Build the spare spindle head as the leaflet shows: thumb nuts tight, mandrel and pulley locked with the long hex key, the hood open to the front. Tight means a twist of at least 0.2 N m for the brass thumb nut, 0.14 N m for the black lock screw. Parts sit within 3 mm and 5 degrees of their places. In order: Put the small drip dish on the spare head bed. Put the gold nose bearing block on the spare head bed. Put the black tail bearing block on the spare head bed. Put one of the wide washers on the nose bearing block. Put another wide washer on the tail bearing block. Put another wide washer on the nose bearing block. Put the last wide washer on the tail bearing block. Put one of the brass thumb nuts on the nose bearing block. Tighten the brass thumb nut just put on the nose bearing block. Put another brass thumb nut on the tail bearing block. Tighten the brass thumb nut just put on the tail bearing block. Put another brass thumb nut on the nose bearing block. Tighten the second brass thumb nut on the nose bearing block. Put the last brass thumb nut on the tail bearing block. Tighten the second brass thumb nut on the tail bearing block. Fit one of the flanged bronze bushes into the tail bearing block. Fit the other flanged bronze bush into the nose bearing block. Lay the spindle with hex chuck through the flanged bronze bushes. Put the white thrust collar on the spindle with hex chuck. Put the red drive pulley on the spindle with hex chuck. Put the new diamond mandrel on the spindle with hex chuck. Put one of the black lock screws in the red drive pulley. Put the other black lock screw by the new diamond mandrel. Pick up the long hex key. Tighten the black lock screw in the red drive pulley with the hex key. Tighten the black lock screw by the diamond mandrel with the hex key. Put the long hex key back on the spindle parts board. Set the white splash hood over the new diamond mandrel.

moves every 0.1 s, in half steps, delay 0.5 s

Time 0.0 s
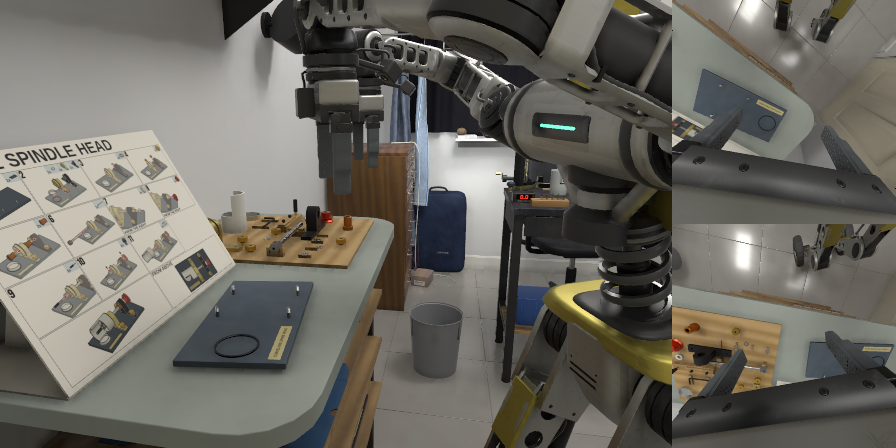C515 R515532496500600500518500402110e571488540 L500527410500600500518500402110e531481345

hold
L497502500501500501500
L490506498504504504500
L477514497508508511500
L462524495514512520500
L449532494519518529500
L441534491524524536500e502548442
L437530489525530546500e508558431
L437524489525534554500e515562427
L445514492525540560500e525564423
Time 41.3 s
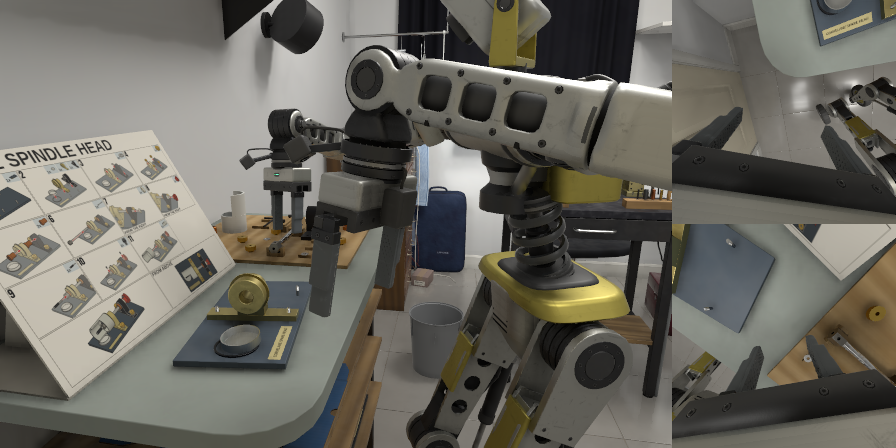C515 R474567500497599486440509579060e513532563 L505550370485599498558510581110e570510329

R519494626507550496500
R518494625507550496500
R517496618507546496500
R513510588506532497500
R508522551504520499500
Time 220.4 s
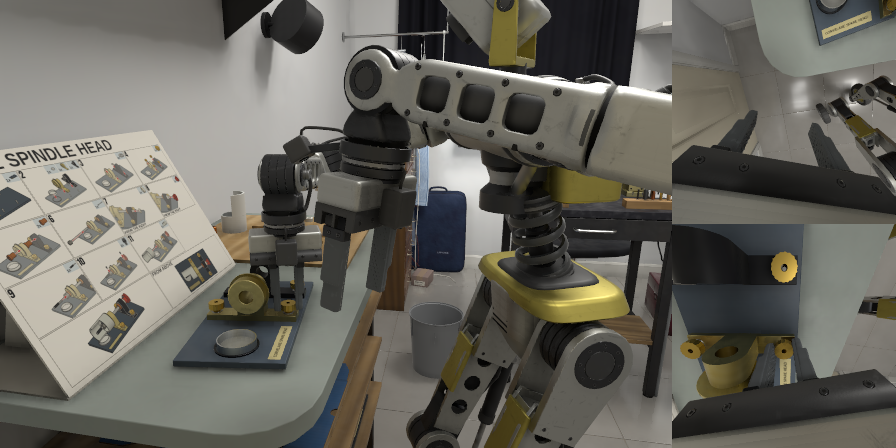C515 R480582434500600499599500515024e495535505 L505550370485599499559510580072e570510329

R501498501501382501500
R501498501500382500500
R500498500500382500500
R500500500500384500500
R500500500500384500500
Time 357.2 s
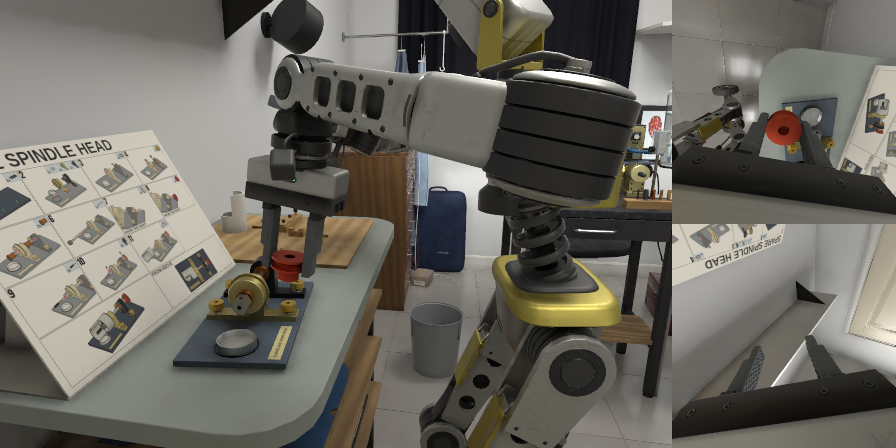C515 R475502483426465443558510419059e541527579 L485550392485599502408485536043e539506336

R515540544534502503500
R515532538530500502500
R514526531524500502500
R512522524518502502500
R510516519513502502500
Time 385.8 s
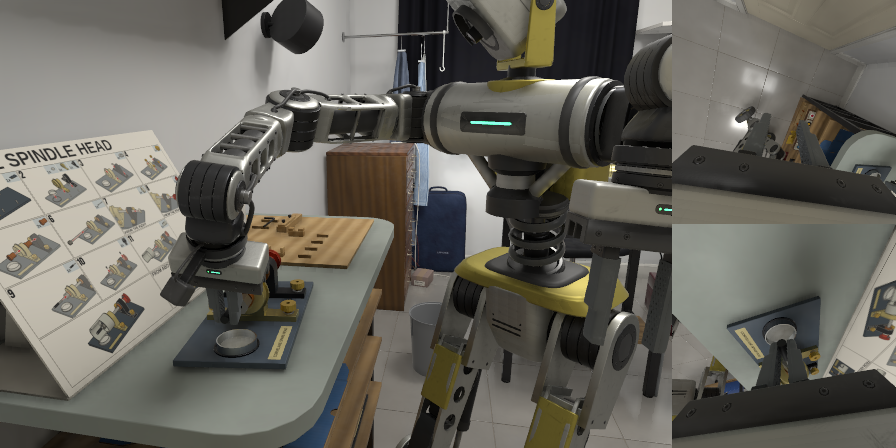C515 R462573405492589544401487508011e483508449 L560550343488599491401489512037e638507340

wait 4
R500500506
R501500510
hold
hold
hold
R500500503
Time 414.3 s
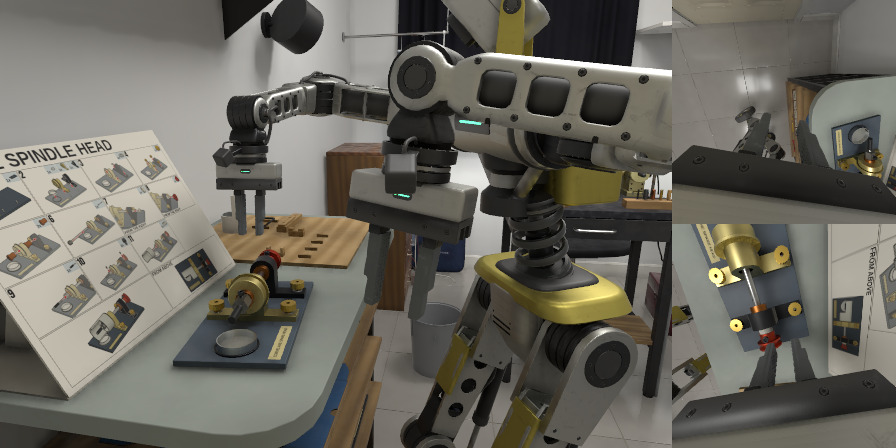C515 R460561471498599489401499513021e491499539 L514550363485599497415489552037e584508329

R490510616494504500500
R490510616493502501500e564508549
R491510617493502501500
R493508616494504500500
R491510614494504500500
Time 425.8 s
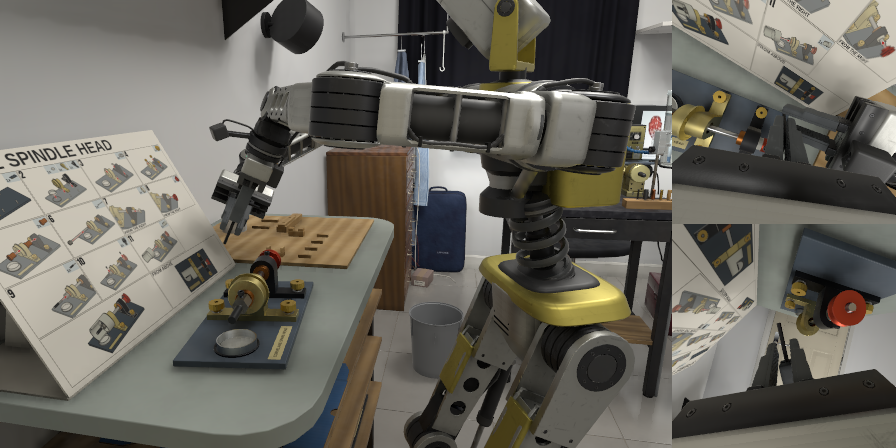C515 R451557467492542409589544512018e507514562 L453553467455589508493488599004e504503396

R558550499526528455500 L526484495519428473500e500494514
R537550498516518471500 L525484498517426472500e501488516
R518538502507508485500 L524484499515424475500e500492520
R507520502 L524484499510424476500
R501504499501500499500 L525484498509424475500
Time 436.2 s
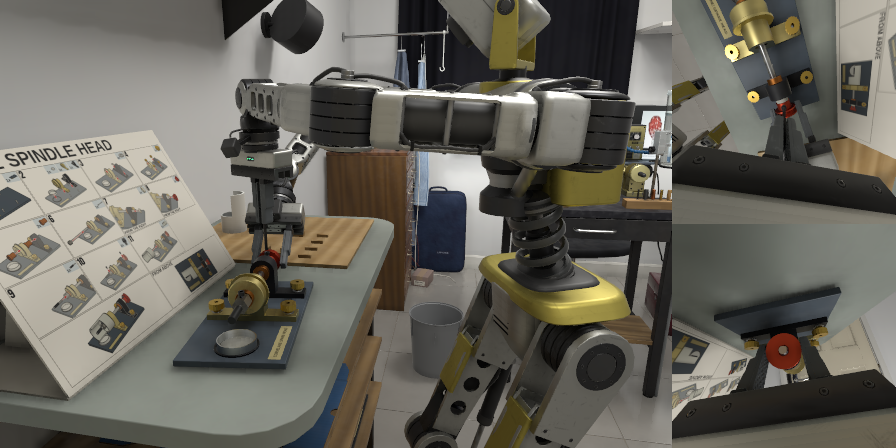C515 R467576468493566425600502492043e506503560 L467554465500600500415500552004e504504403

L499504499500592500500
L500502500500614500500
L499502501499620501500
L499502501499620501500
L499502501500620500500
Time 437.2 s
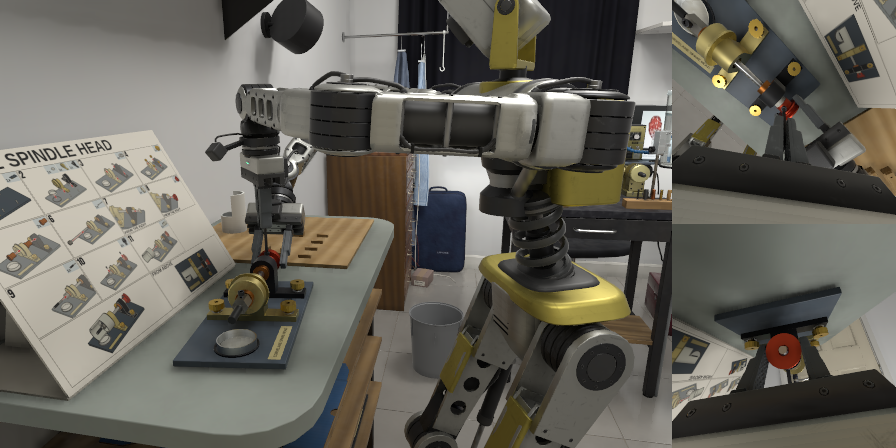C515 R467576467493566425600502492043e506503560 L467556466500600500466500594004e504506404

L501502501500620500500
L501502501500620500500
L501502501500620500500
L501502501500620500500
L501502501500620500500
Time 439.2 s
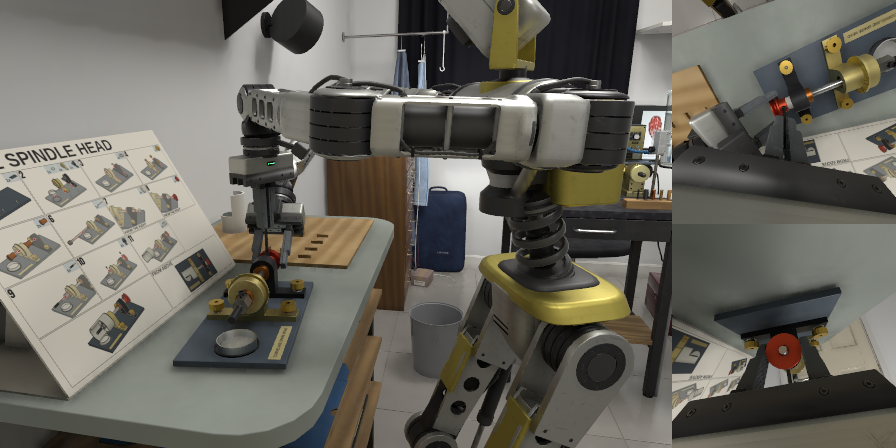C515 R467576468493566425600502492043e506503560 L468556466500600500431500427004e504507403

L499492501499404499500
L500498503500384500500
L501500501501382501500
L500500500500382500500
L500500500500380500500
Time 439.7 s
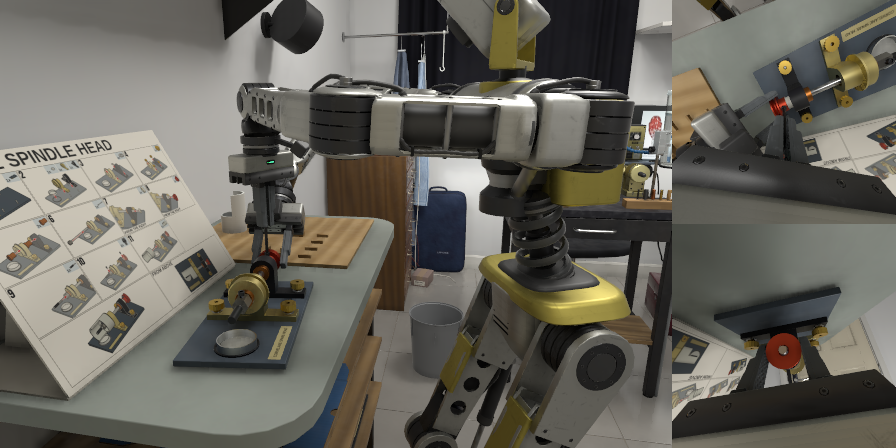C515 R468576467493566425600502492043e506503560 L468555465500600500434500425004e504506403

L500500500500380500500
L500500500500382500500
L499500501500382500500
L499500501500380500500e500508500
L499500501500380500500
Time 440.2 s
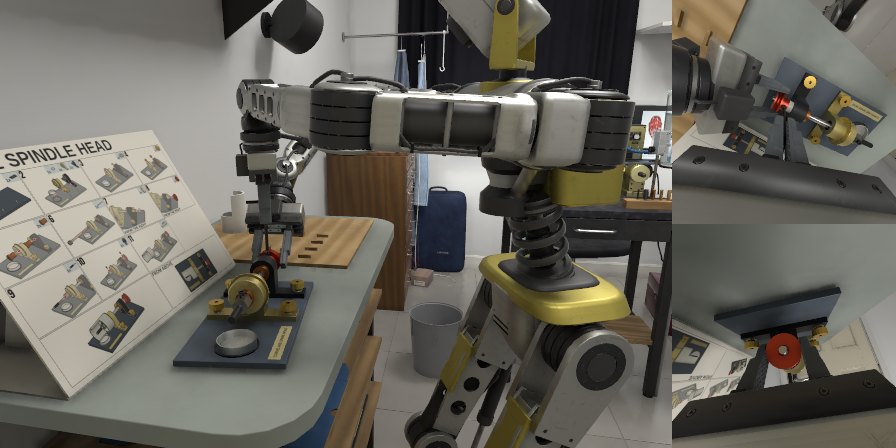C515 R468576467493566425600502492043e506503560 L468554466500600500526500404004e504505404

L499500499500380500500
L500500500499382501500
L500500500499382501500
L500500500500380500500
L499500499500380500500
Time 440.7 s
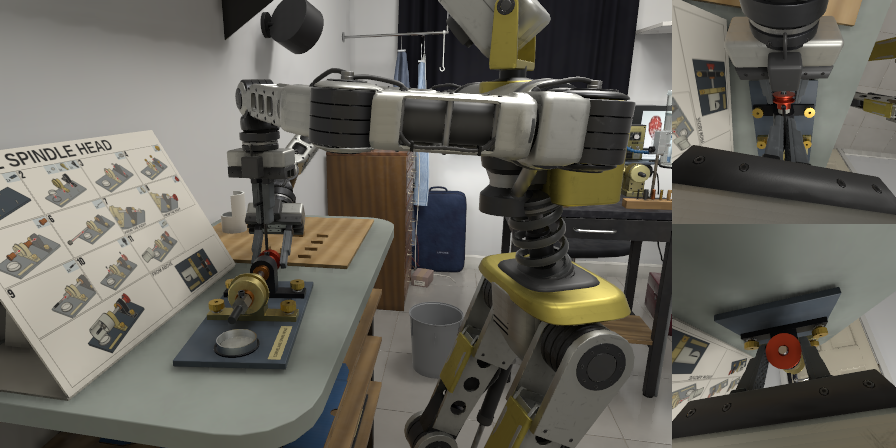C515 R468576468493566425600502492043e506503560 L467554466500600500598500479004e504505404

L499500499500380500500
L500500500500382500500
L501500499500382500500
L500500497500380500500
L499498499500380500500
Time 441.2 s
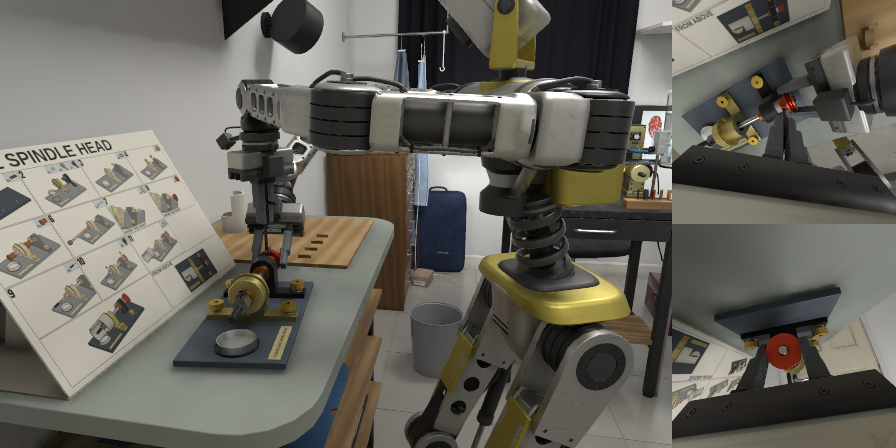C515 R467576468493566425600502492043e506503560 L467554466500600500563500577004e504505404

L500498500500380500500
L503500500500382500500
L503502500500390500500
L500506500500430500500
L500510500500472500500
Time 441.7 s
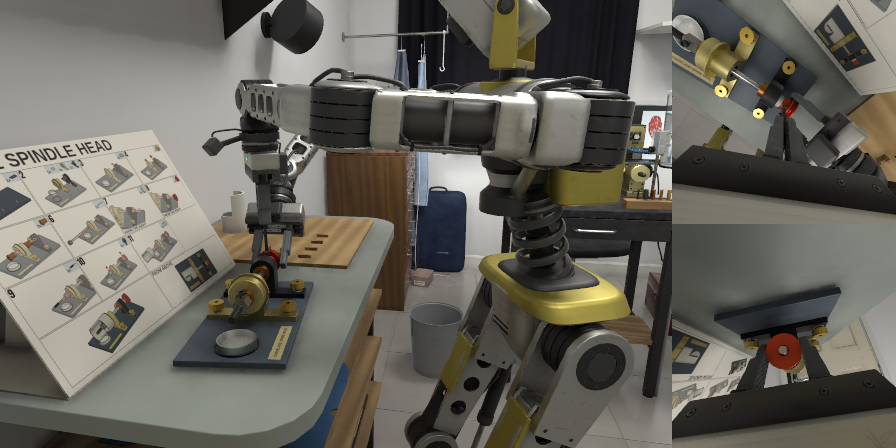C515 R467576468493566425600502492043e506503560 L467554466500600500460500592004e504504403

L500510500
L500508500500508500500
L499508499500546500500
L499504499500586500500
L500502500499606501500
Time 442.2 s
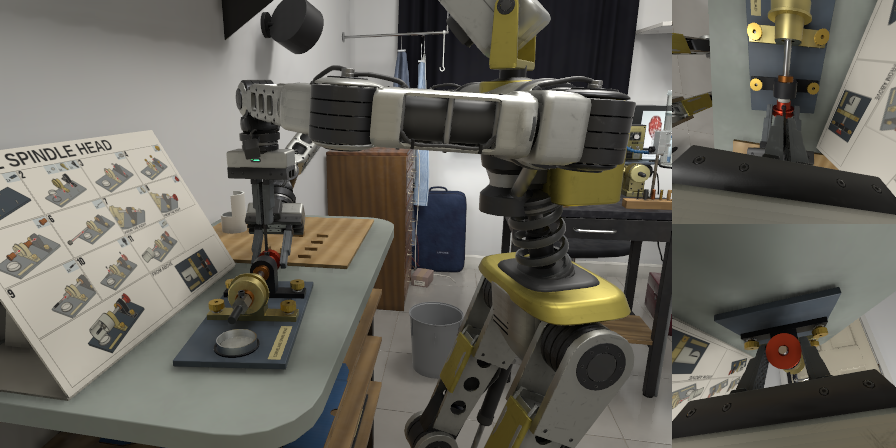C515 R467576468493566425600502492043e506503560 L467555466500600500402500521004e504504403

L500502500499612501500
L500502500500612500500
L500502500500610500500
L499502501500610500500
L499502501499612501500
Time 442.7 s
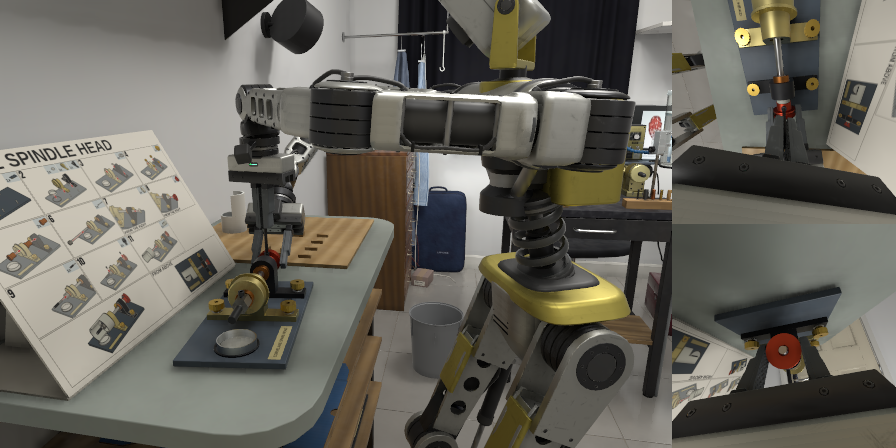C515 R467576468493566425600502492043e506503560 L467556466500600501413500549004e504505403

L500502500500612500500
L500502500500612500500
L500502500500610500500
L501502501500610500500
L501502501500612500500
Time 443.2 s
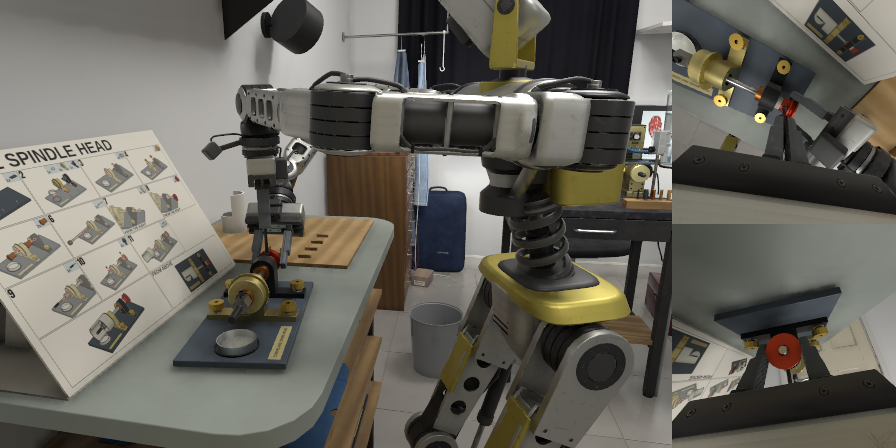C515 R467576467493566425600502492043e506503560 L467556466500600501485500599004e504505403

L501504501500612500500
L501504501500612500500
L501504501500612500500
L501504501501612499500
L501504499501610499500
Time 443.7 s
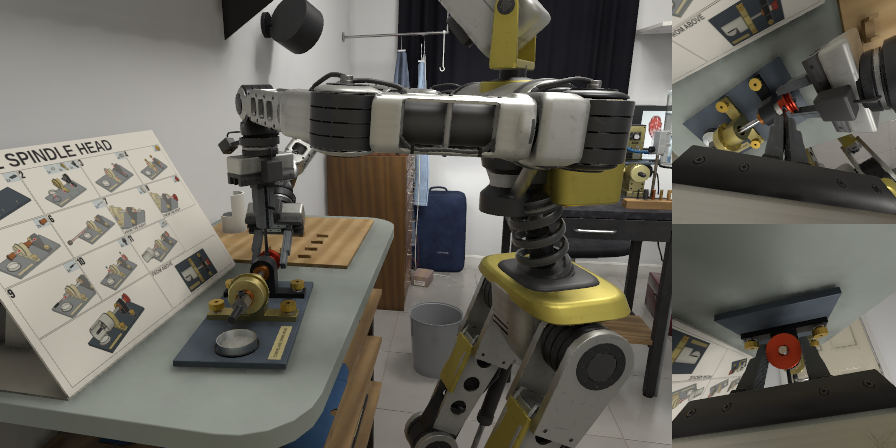C515 R467576467493566425600502492043e506503560 L467556466500600500576500565004e504506404

L501504499501610499500
L503504500500612500500
L503504500500612500500
L501504499500612500500
L501504499499612499500
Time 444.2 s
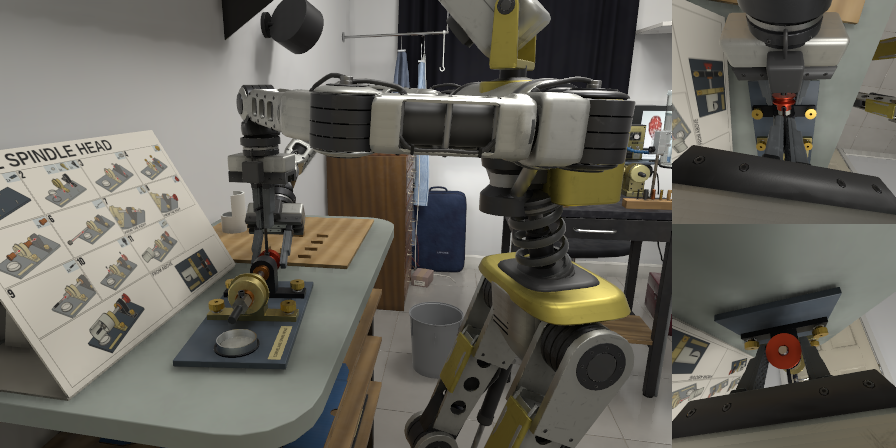C515 R467576468493565425600502492043e506503560 L467556466500600500595500469004e504506404

L501504499499610499500
L501504499499610499500
L501504499499604499500
L501504499499566499500
L501504499500526500500
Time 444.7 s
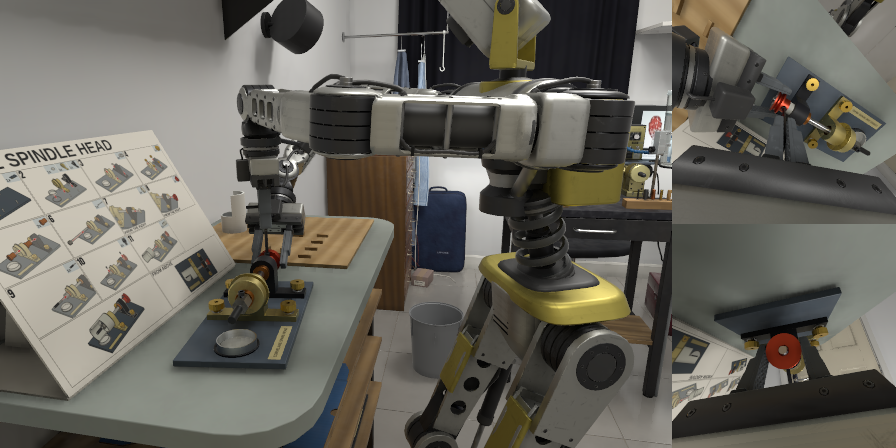C515 R467576468493565425600502492043e506503560 L468556466500600500523500403004e504506403

hold
hold
L500494500499494499500
L500486500499480499500
L500486500499442499500
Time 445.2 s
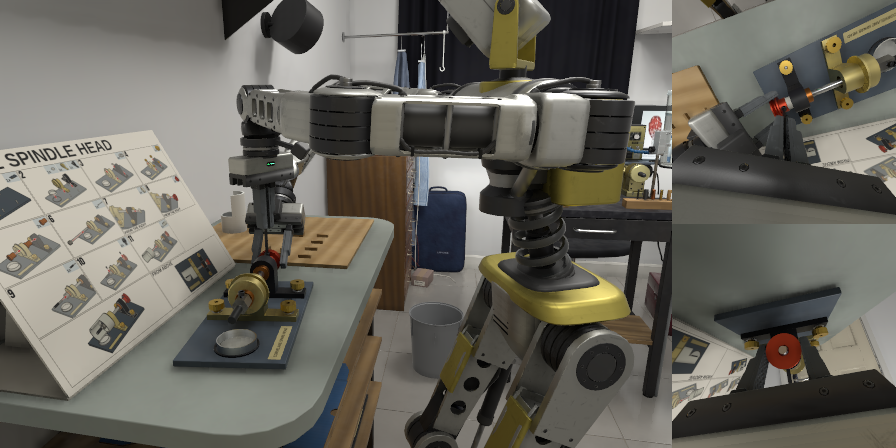C515 R467576468493566425600502492043e506503560 L468556466500600500434500425004e504507403

L501494501500404500500
L501500501500386500500
L500500500500382500500
L500500500500380500500
L500500500500380500500
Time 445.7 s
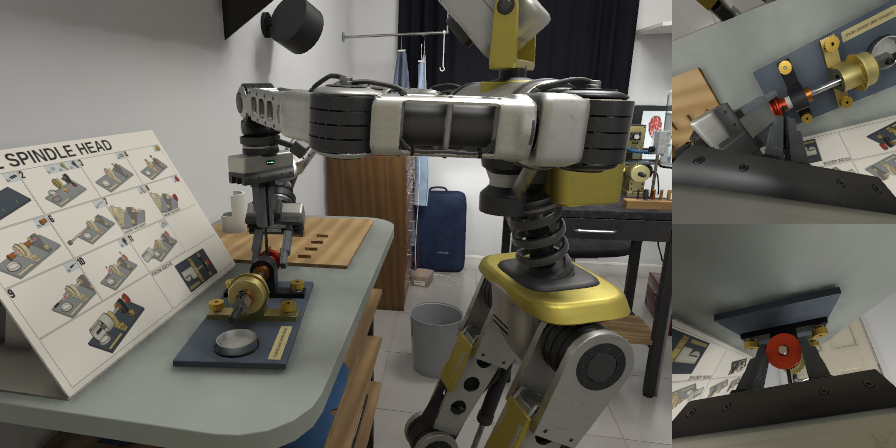C515 R468576467493566425600502492043e506503560 L468555466500600500434500425004e504506403

L499500501500382500500
L499500501500382500500
L500500500500380500500
L500498500500380500500
L500498500500380500500
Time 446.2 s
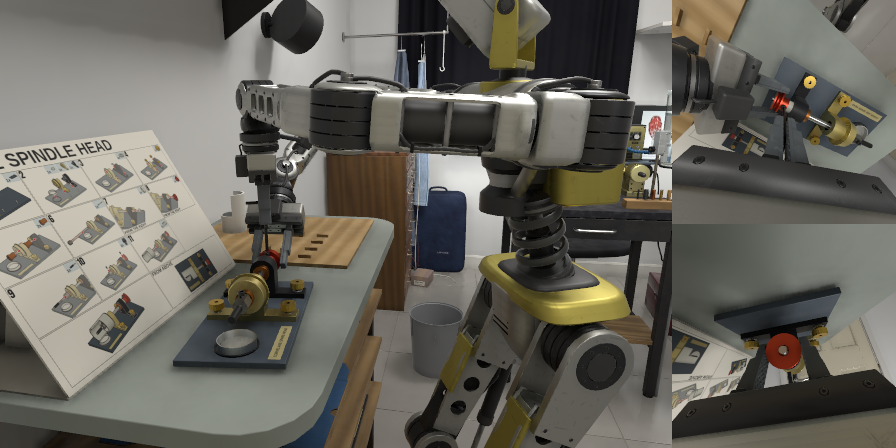C515 R467576468493566425600502492043e506503560 L468555466500600500527500404004e504505404

L499500501499382501500
L500500500499382501500
L499500499500380500500
L499500499500380500500e500506500
L499500499500380500500
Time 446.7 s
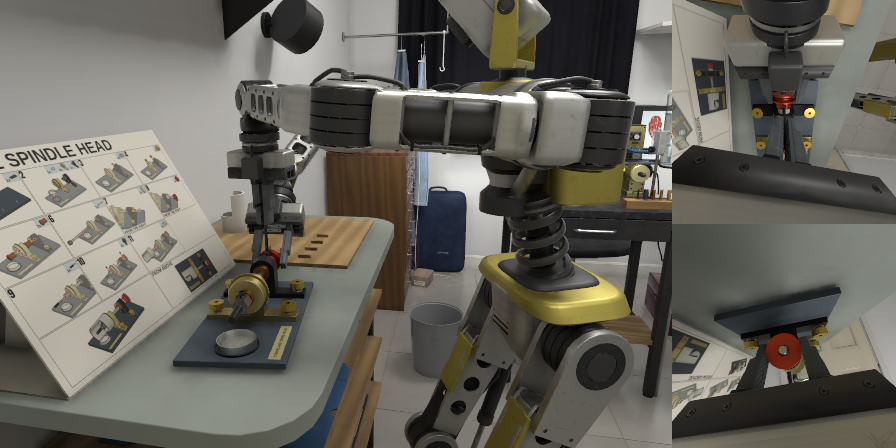C515 R467576468493566425600502492043e506503560 L467554466501600500598500480004e504504404

L500500500500382500500
L500498500500382500500
L501500499500380500500
L501500499500380500500
L500500497500380500500
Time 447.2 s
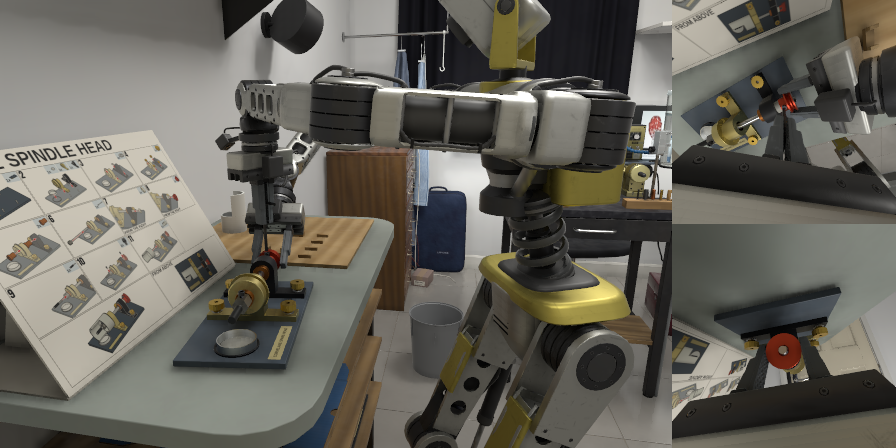C515 R467576467493566425600502492043e506503560 L467554466500600500563500578004e504504404

L500500500500382500500
L500500500500382500500
L501502501500388500500
L503506500500428500500
L501510499
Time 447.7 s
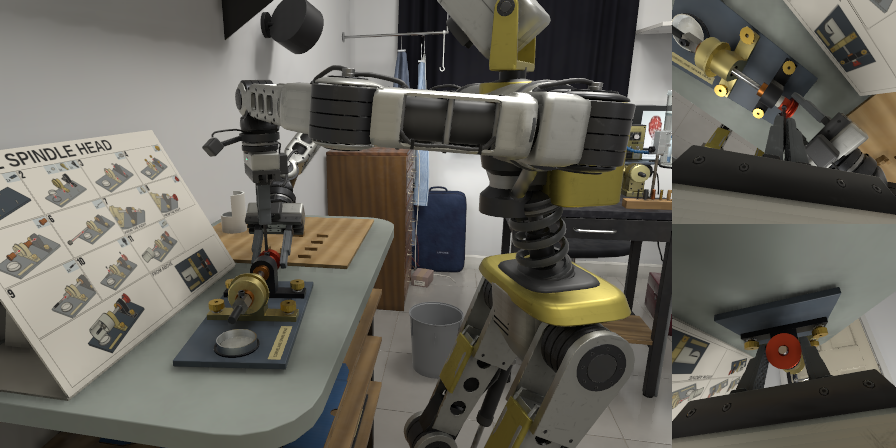C515 R468576468493566425600502492043e506503560 L467554466500600500460500592004e504504403

L499512499
L500510500500508500500
L499508499499544499500
L499504499499586499500
L499504499500608500500
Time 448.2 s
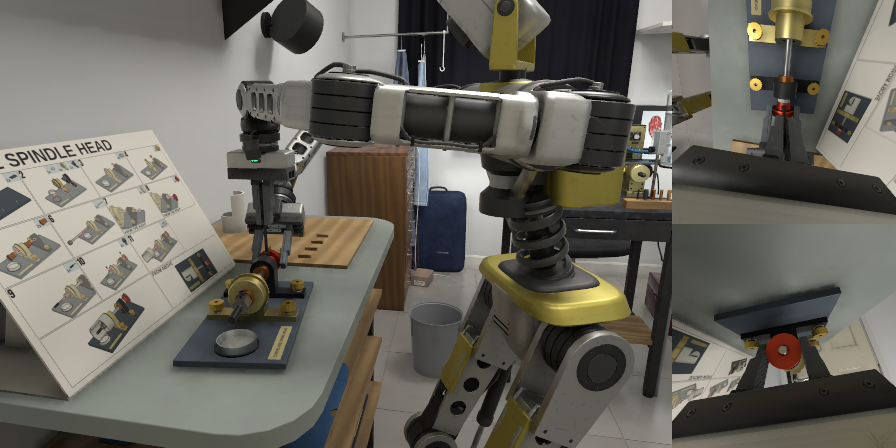C515 R467576468493566425600502492043e506503560 L467555466500600500403500523004e504503403

L500504500499612501500
L500504500499612501500
L500504500500612500500
L500504500500614500500
L500504500500614500500
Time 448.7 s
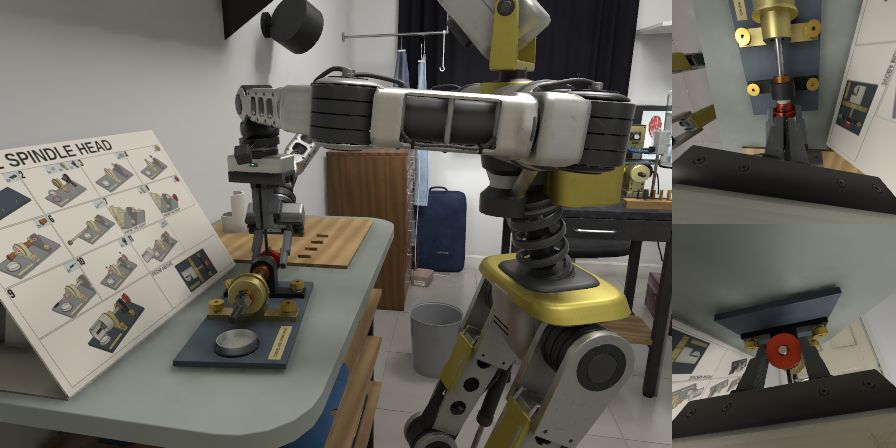C515 R467576467493566425600502492043e506503560 L467556466500600500412500548004e504504403

L500504500500614500500
L500504500500612500500
L500504500500612500500
L500504500500614500500
L501504501500614500500
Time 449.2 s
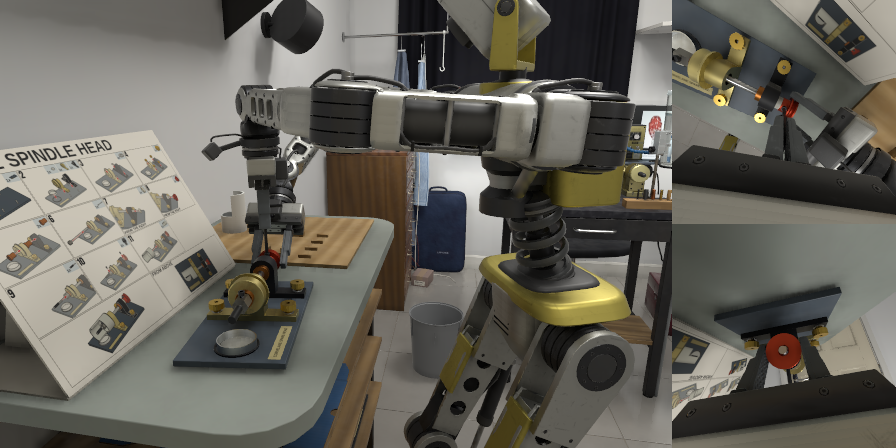C515 R467576467493566425600502492043e506503560 L467556466500600500494500600004e504505403

L501504501500612500500
L501504501500612500500
L501504501500614500500
L501504501500614500500
L501504501500614500500
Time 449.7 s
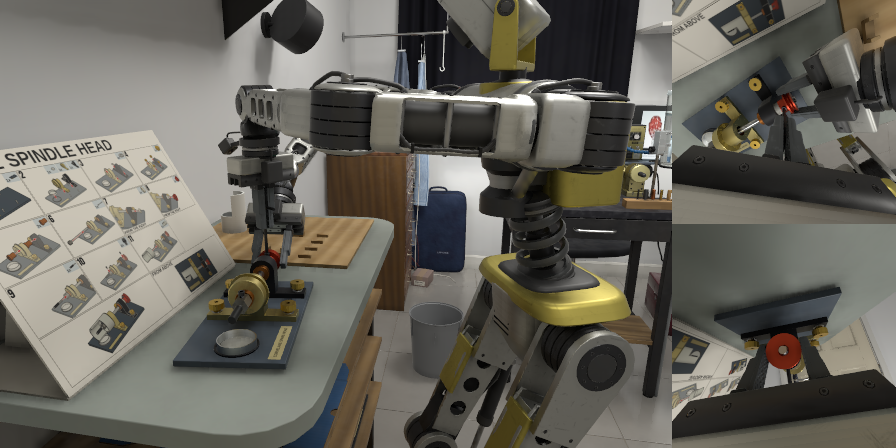C515 R467576467493566425600502492043e506503560 L467557466500600500582500557004e504506403

L501504499500614500500
L501504499500612500500
L501504499500612500500
L501504499499614499500
L501504499499614499500
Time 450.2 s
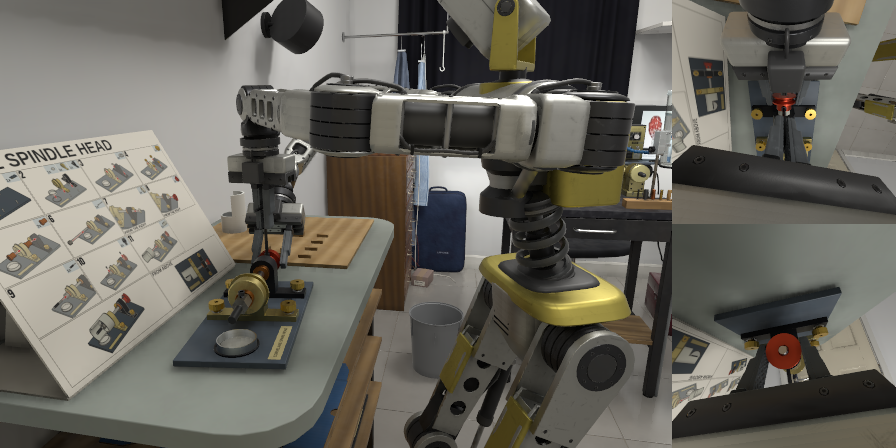C515 R467576467493565425600502492043e506503560 L467557466500600500595500470004e504506404

L501504499499612499500
L501504499499612499500
L501504499499606499500
L501504499499568499500
L501504499500528500500
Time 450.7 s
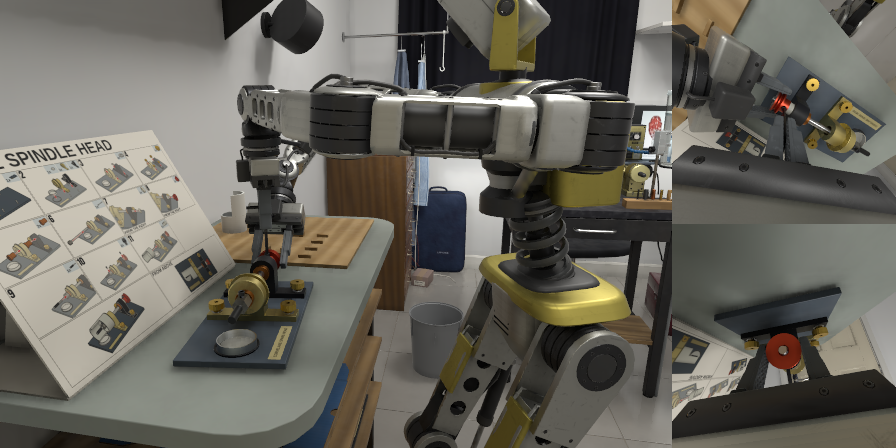C515 R467576467493566425600502492043e506503560 L468557466500600500514500401004e504506403

hold
hold
L500496500499494499500
L500488500499482499500
L501486499499444499500
